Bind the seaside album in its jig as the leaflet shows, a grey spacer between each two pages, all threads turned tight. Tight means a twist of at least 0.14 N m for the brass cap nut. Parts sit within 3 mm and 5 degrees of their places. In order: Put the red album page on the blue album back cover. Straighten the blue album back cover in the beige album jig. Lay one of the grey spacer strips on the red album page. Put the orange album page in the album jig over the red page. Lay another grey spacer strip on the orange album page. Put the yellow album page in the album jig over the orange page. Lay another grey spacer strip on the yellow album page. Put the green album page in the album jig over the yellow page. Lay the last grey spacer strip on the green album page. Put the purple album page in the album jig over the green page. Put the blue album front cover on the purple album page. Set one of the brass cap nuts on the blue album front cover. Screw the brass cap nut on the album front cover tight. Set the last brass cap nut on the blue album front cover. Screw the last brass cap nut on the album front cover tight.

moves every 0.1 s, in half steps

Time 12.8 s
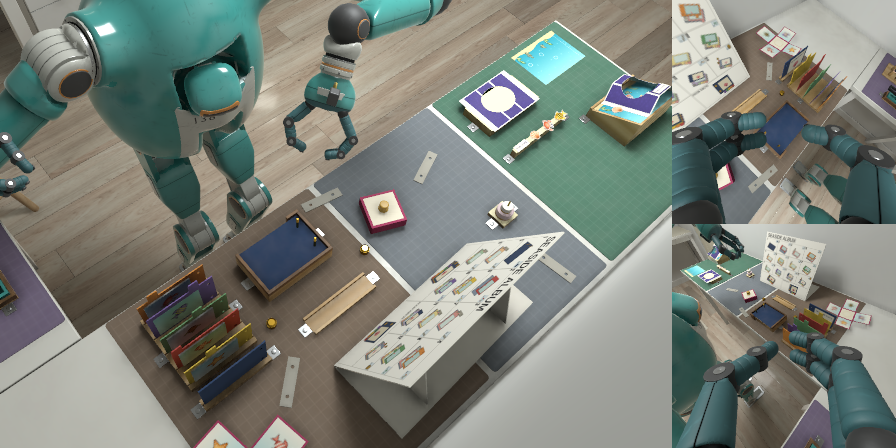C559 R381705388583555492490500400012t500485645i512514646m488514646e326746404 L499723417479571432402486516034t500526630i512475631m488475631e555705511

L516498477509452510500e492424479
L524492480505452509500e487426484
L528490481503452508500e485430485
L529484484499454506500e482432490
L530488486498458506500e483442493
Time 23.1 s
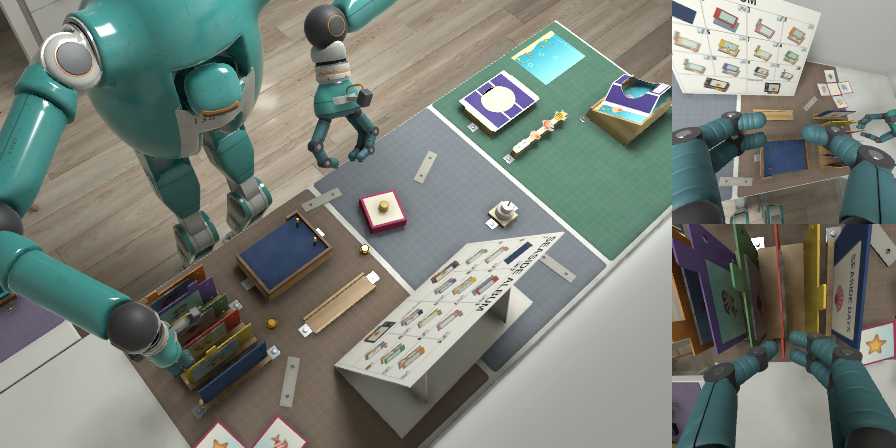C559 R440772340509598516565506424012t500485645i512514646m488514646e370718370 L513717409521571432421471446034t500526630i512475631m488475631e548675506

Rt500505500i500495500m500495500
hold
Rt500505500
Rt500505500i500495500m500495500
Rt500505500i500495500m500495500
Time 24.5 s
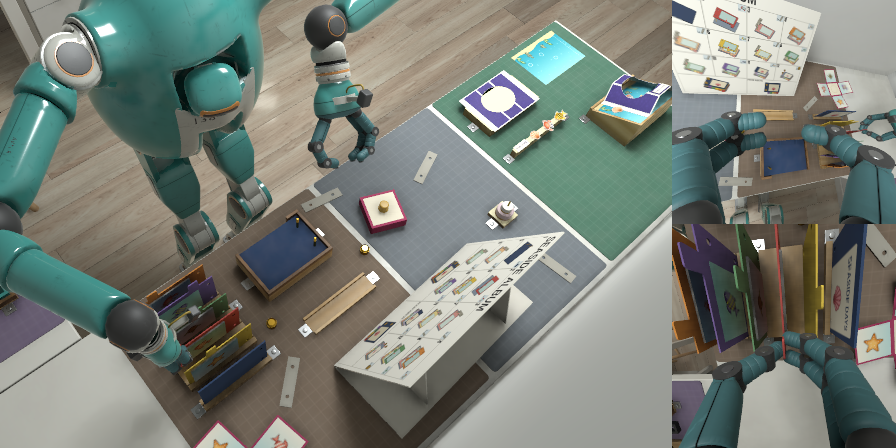C559 R440769339509598516565506424000t500494644i512506646m488506645e370716369 L513718409521571432421471446034t500526630i512475631m488475631e548675506

R503430497
R505414498
R505402498
R511404505495500496500
R517420520487500490500
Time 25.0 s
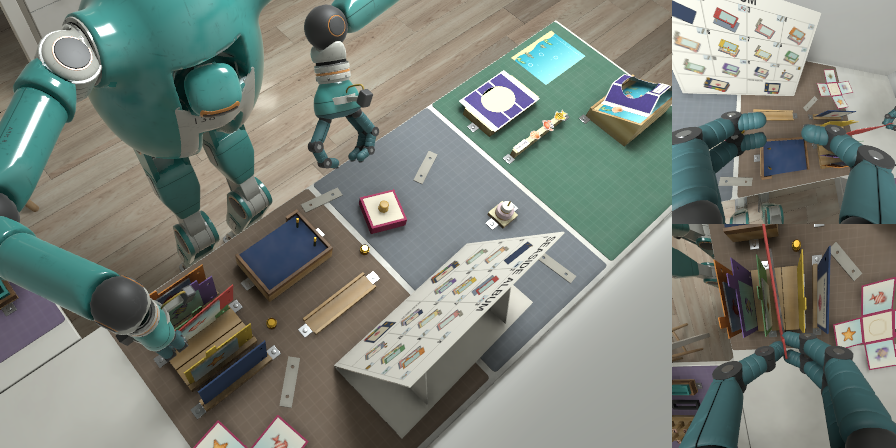C559 R441746339510598514565504424000t500494644i512506646m488506646e373706369 L513718409521571432421471446034t500526630i512475631m488475631e548675506

R522450535479500482500
R526484546474498478500
R526508552473498478500m500481490
R528514553472500475500
R528512551472500475500
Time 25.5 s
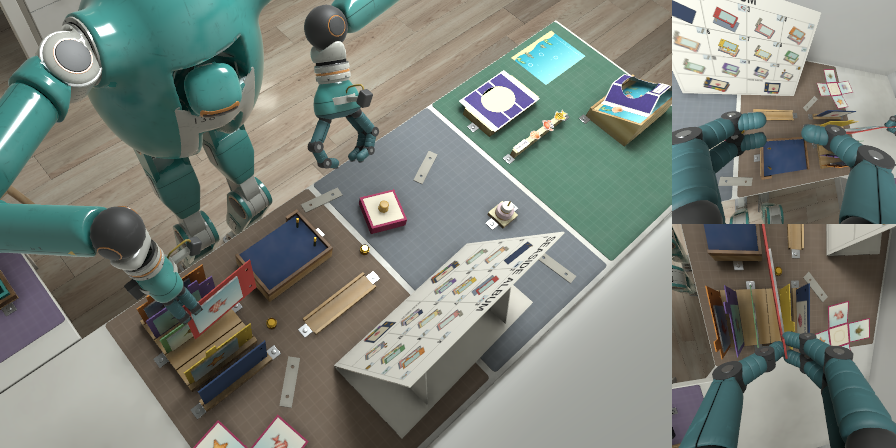C559 R448741351529595491563474427000t500494644i512506646m488506646e361705372 L513718409520571432421471446034t500526630i512475631m488475631e548675506

R528512551472498475500
R530514547472498475500
R532516546473500476500
R535518541473500476500e490512504
R536524537472498475500
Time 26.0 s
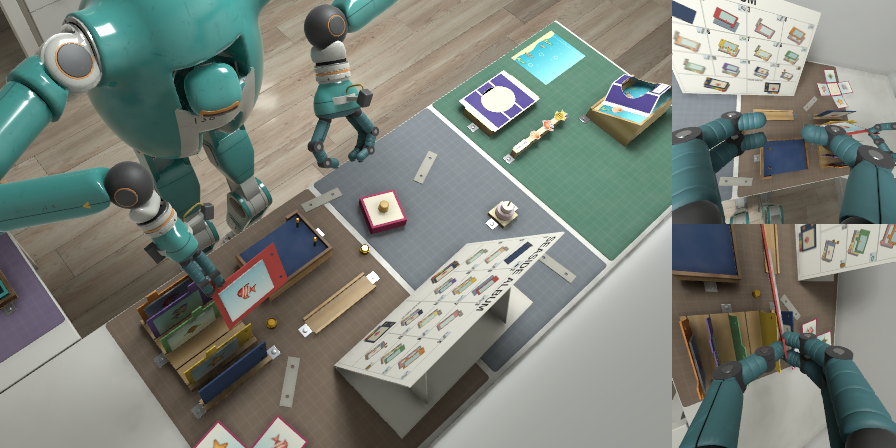C559 R457744363549581468554443438000t500494644i512506646m488506646e354707374 L513718409521571432421471446034t500526630i512475631m488475631e548675506

R537528531472498473500t500521488i500484491m500482491
R537536526474500474500t500516492i500488494m500486493
R535538526472500473500t500515492
R532542527472500473500t500513493
R526548531472500473500i500488494
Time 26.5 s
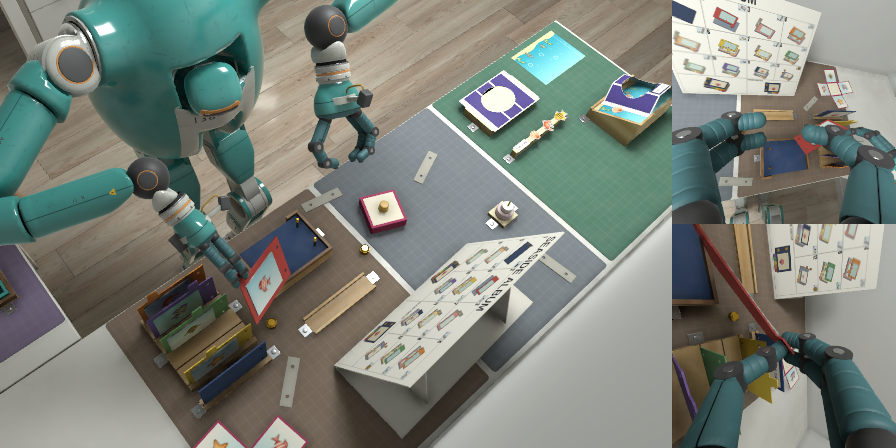C559 R467753371566556451537418456000t500496643i512505645m488506646e357724374 L513718409521571432421471446034t500526630i512475631m488475631e548675506

R519550536472500473500
R511550546470502472500t500516491i500486493m500484491
R502548557470502472500t500513493i500488494m500486493
R493548567472500473500t500514492i500487493m500485492e488604564
R486548574472500473500e480596574
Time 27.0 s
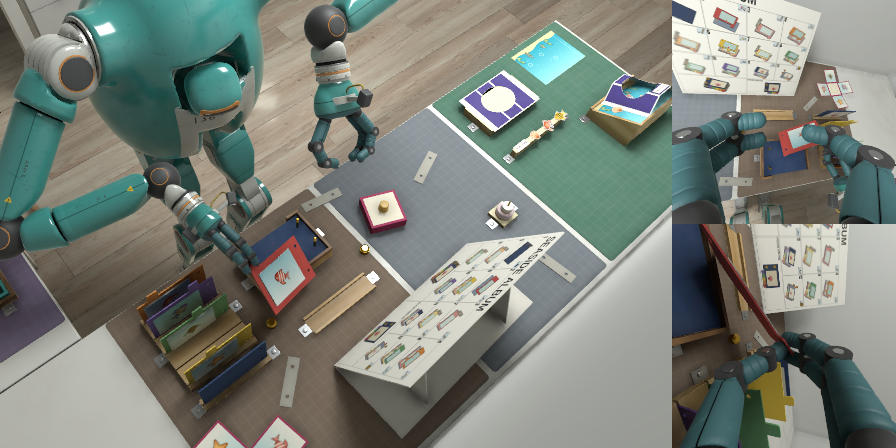C559 R469766384576525440514404478000t500495643i512505645m488506646e357753387 L513717409521571432421471446034t500526630i512475631m488475631e548675506

R478548582472500473500t500513493i500488494e476586583
R472542586473500476500t500516492i500486493m500484492e473570584
R474536578476500479500t500515492i500487493m500485492e478552573
R481532561480500481500t500514493i500488494m500486493e488540558
R490522539487500486500i500487493
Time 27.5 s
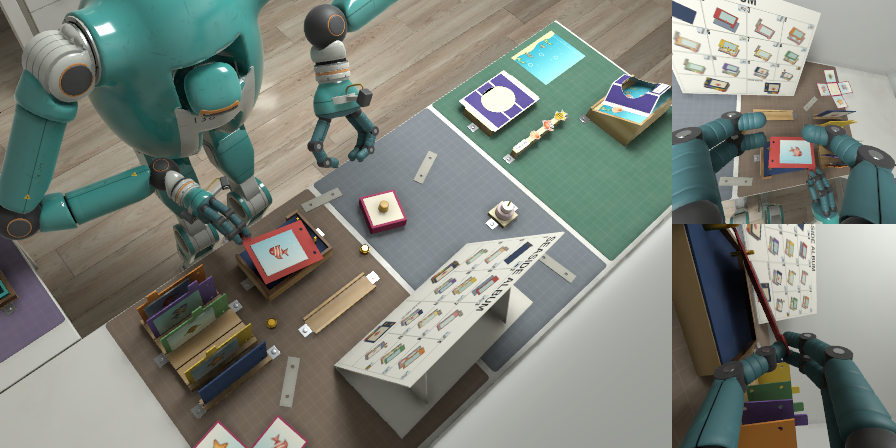C559 R463777404577495436493400499000t500495644i512506646m488505645e351771407 L513717409521571432421471446034t500526630i512475631m488475631e548675506

R497510518i500486493m500487494
R502500505498498499500t500516491i500484491m500486493
Rt500517490i500483490m500485492
R503500499t500520488i500481489m500483491
Rt500521488i500480489m500482491
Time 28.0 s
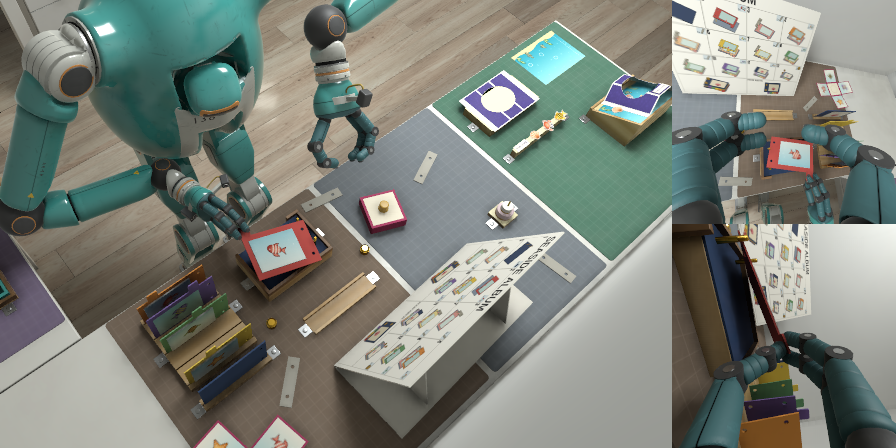C559 R462778407577491436490401502000t500495644i512506646m488505645e351772409 L513717409521571432421471446034t500526630i512475631m488475631e548675506

R502498496500496496500
R500498496500490489500
R499500493501486483500
R497500492502482479500
R495500491501480477500
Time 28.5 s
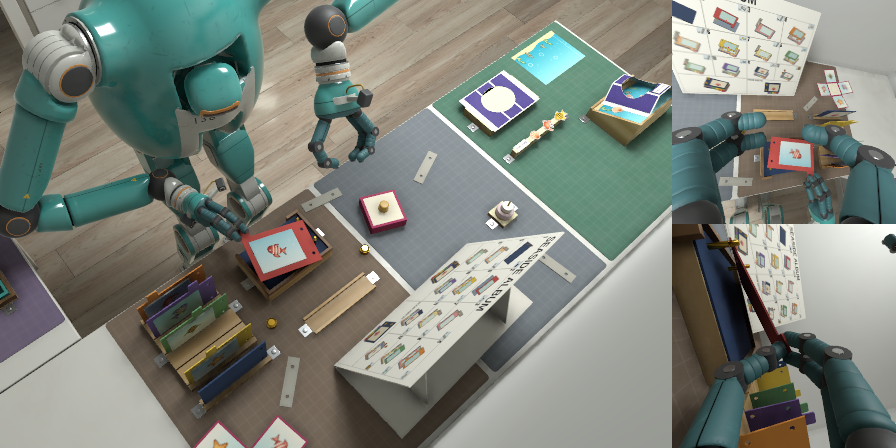C559 R462778405580483443479402500000t500495644i512506646m488505645e350770406 L513718409521571432421471446034t500526630i512475631m488475631e548675506

R495500491502480475500
R497500492503484477500
R496500494502486481500
R497500497501490487500
hold
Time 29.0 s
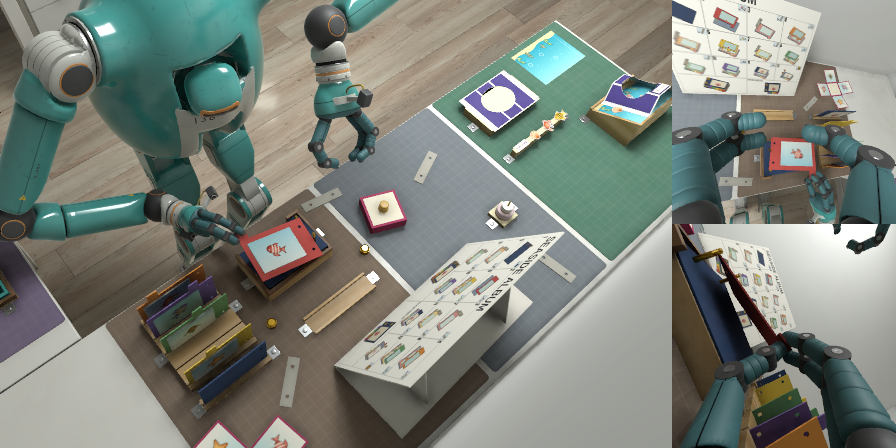C559 R461778404583469453463407495000t500495644i512505646m488506645e350767403 L513718409521571432421471446034t500526630i512475631m488475631e548675506

R500498500
Ri500480488m500481490
hold
Lt500502502i500498502m500498502
Lt500510509i500488510m500488510
Lt500527516i500470516m500470516
Lt500539514i500463514m500463514
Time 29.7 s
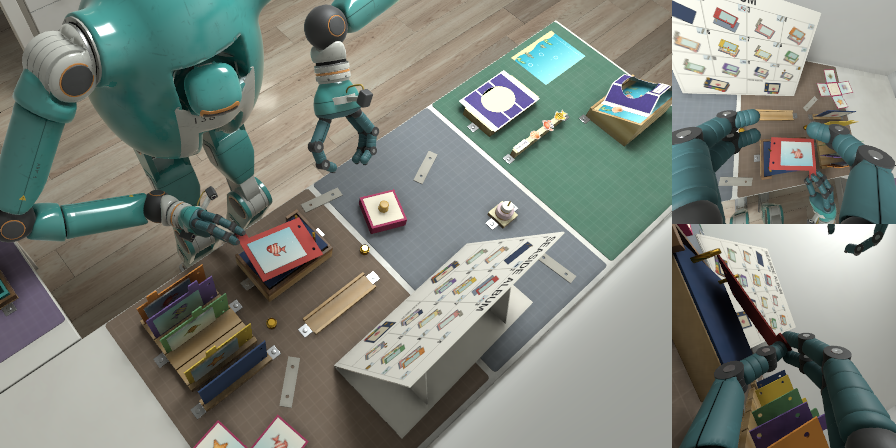C559 R461778404583468453462408495000t500495644i512505646m488506645e350767403 L513718409521571432421471446058t500537639i512462641m488462641e548675506

Lt500534507i500469506m500469506
Li500483501m500483501
Lt500511498i500489499m500489499
hold
hold
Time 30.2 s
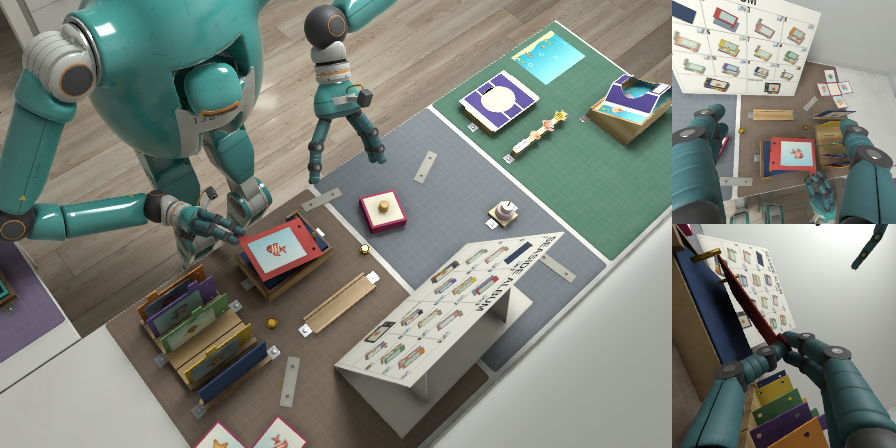C559 R461778404583468453462408495000t500495644i512505646m488506645e350767403 L513718409521571432421471446126t500574646i512427647m488427647e548675506

R500486500 L501512503496504509500t500496500i500504500m500504500
R503474499501496498500 L504528506493508521500t500487500i500512500m500512500
R506472496501496494500t500520488i500479487 L505540509493512527500t500487500
R509472493500494489500 L505542509489514530500t500490499i500510499m500510499
R513478486502492486500 L505544509489516532500t500494500i500510500m500510500
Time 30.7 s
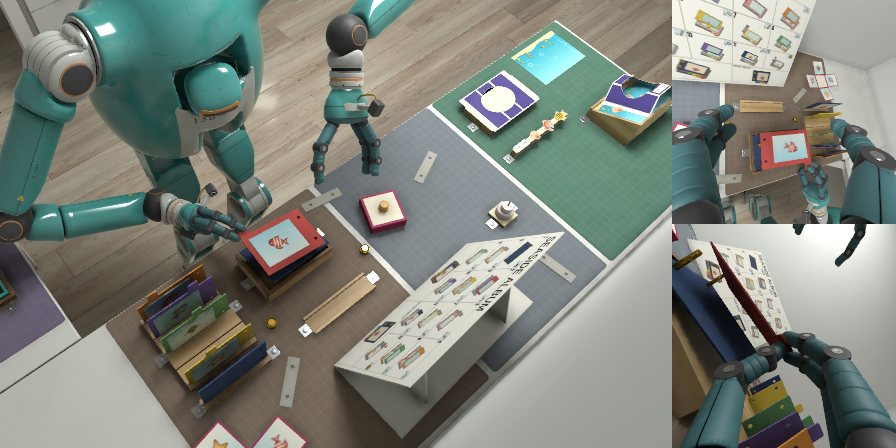C559 R462772403582465455458409494000t500496644i512505646m488505646e350765401 L514725410502569427424454454105t500561646i512439647m488439647e553684515

R515486480502490481500 L504544510490516533500t500495500i500511500m500511500
R518488479502490479500 L505544509490514533500t500495500i500512500m500512500
R518490477503490477500 L505544509489514532500t500494500i500511500m500511500e508534543
R518490479502492479500 L505544509489514532500t500493500i500511500m500511500e506532537
R516492483501492483500 L505544509491514531500t500492500i500512500m500512500e505544528
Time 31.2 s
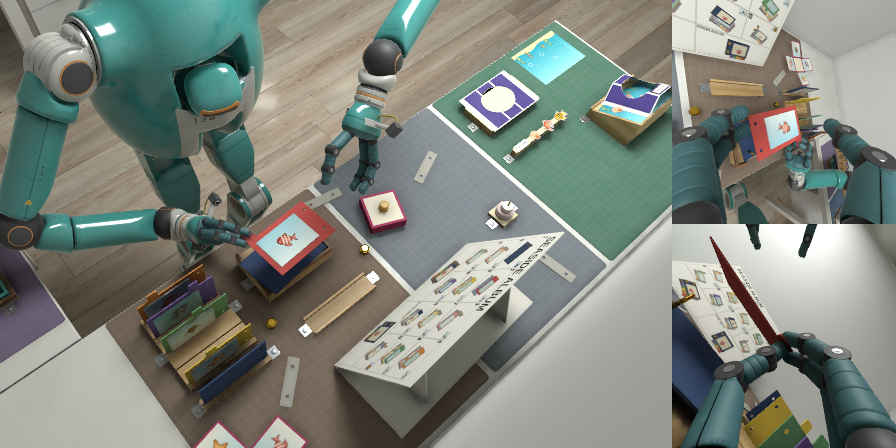C559 R467768397578451462443419488000t500496644i512505646m488505646e356765397 L514737412473558423436429470080t500552646i512455647m488455647e556695527

R508496491500496489500 L505544509491514531500t500492500i500512500m500512500e505562524
L504546506489514532500t500491500i500512500m500512500e504584521
R500500500 L504546506489514532500t500491500i500512500m500512500
Rt500519489i500479486 L504544506489516530500t500491500i500512500m500512500
L503544508488516529500t500488500i500512500m500512500
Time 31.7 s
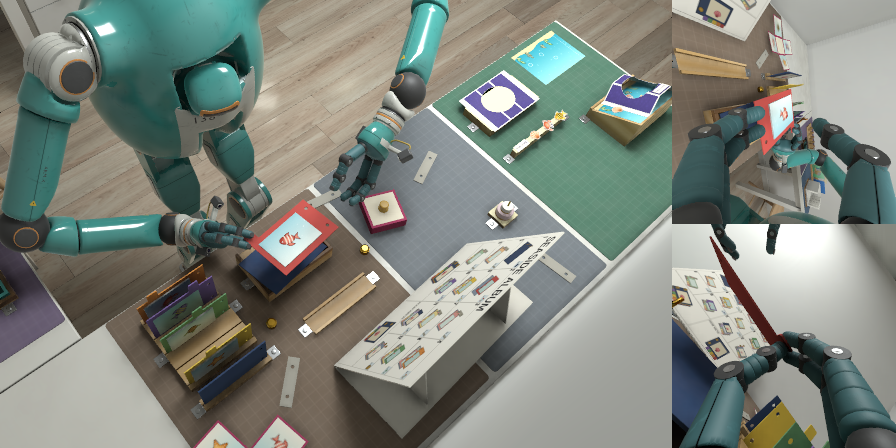C559 R468768396577448463440421487000t500496644i512505646m488505646e358766397 L515749414448539424456412484049t500539646i512473647m488473647e556718532

L503546508487514531500t500488500i500506500m500506500
L503546508489514532500t500488500i500504500m500504500
L503544508489516532500t500491500
L504544506489514530500t500494498i500507498m500507498
L502544505490514528500t500497500i500501500m500501500
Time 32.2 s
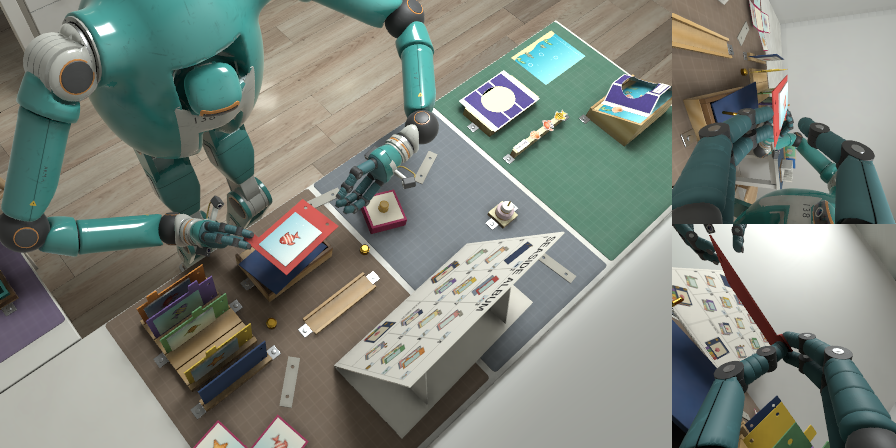C559 R468768396577448463440421487000t500496644i512505646m488505646e358766397 L516761416430514430482402498025t500524645i512481647m488481647e548745532

L502538505491512527500t500495499i500504499m500504499
L500530504493508521500t500488496i500508497m500508497
L501516503495504511500t500499500i500499500m500499500
L500504500498502504500t500502501i500496501m500496501
hold
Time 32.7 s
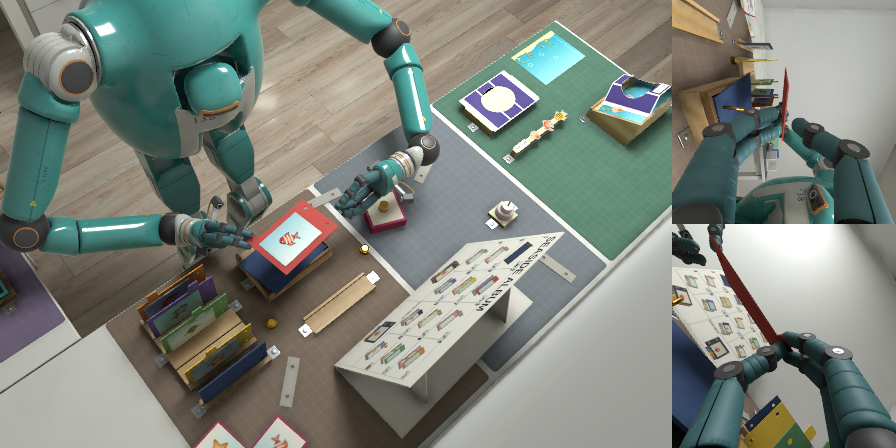C559 R468768396577448463440421487000t500496644i512505646m488505646e358766397 L516766418425498434498400505017t500518644i512484646m488484646e542755528

hold
L478500495500492496500
L456498490498486495500
Rt500518490i500478486 L450496490498484495500
L455496488500486496500e497504516
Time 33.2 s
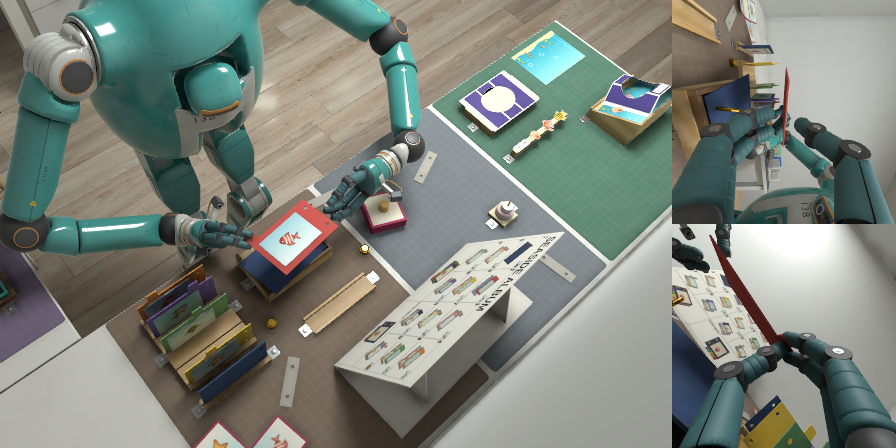C559 R468768396577448463440421487000t500496644i512505646m488505646e358766397 L509766416430500428494400505021t500520645i512482646m488482646e541757531

L468498484499490497500e499502502
L477500482
L482500481
L484500482
L489500489
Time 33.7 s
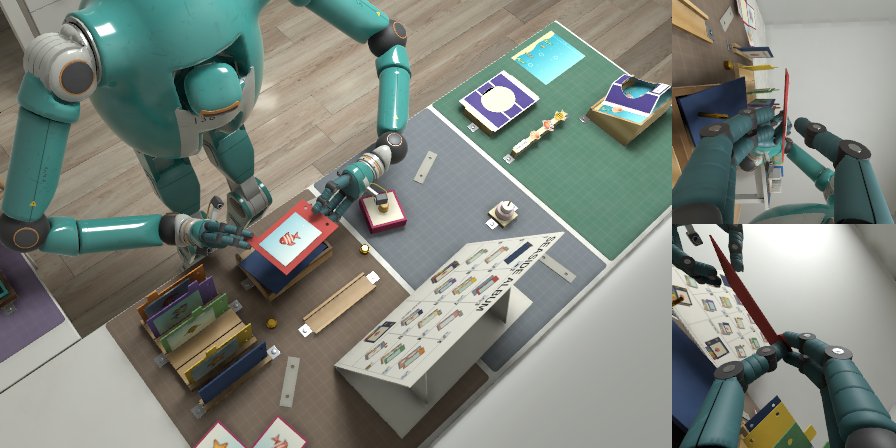C559 R468768396577448463440421487000t500496644i512505646m488505646e358766397 L503766411433501425493400506021t500520645i512481646m488482646e540758529

hold
hold
hold
Lt500496500i500504500m500504500
hold
Lt500496500i500505500m500505500
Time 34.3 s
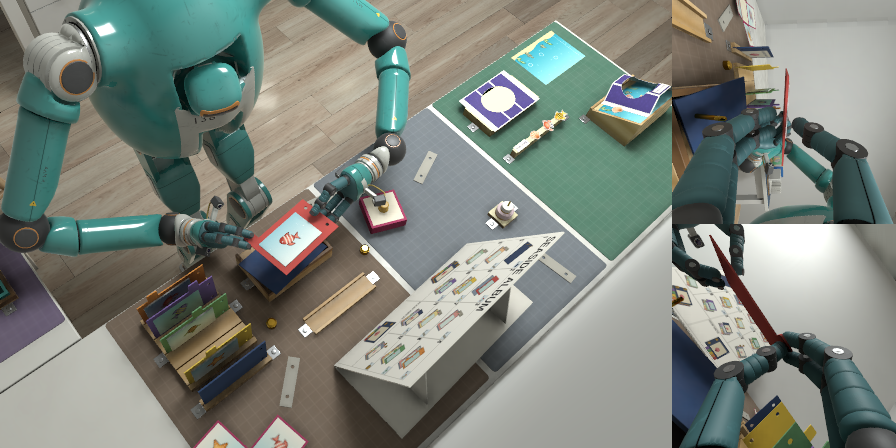C559 R468768396577448463440421487000t500496644i512505646m488505646e358766397 L502766411433501425493400505015t500517645i512484646m488484646e540758528

Lt500496500i500505500m500505500
Lt500496500i500505500m500505500
Lt500496500i500505500m500505500
Lt500496500i500505500m500505500
Lt500496500i500505500m500505500
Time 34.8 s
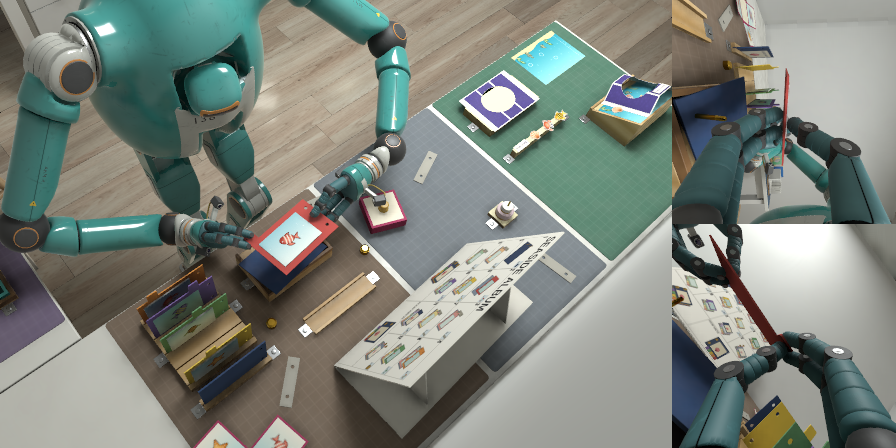C559 R468768396577448463440421487000t500496644i512505646m488505646e358766397 L502766411433501425493400505003t500511645i512491647m488491647e540758528

Lt500496500i500505500m500505500
Lt500496500i500504500m500504500
Lt500496498i500504498m500504498
Lt500486492i500511494m500511494
Lt500477486i500518490m500518490
Lt500476485i500519489m500519489
Lt500476486i500519490
Rt500509496i500488494m500490495 Lm500519490
Rt500499500i500499500m500499500
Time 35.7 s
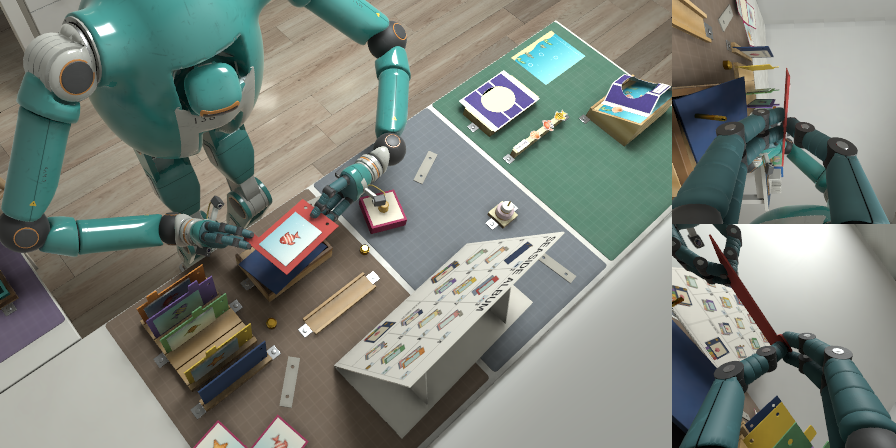C559 R468768396577448463440421487000t500496644i512505646m488505646e358766397 L502766410433501425493400505000t500508644i512495646m488495646e540758528

Rt500498500i500501500m500502500
Rt500497500i500502500m500503500
Rt500497500i500503499m500505500
Rt500492500i500507499m500509500
Rt500491501i500508500
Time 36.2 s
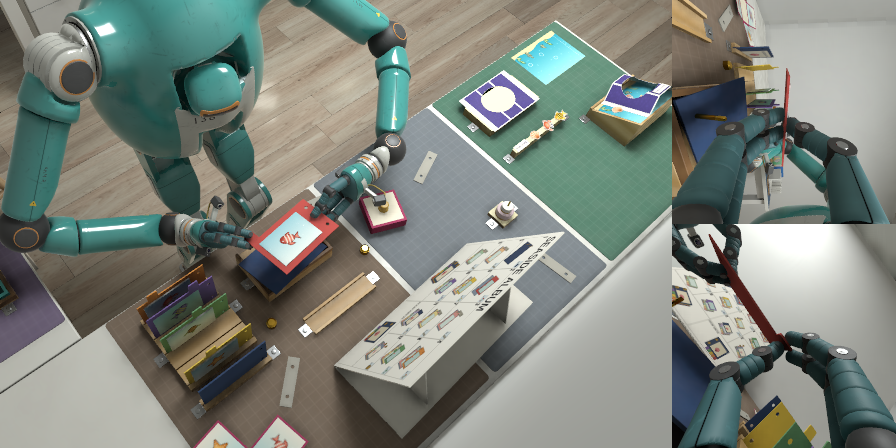C559 R468768396577448463440421487003t500490644i512510646m488510646e358766397 L502766411433501425493400505000t500508644i512495646m488495646e540758528

Rm500505501
Ri500503501m500503501
hold
hold
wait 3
R495504502 L504500495498502499500
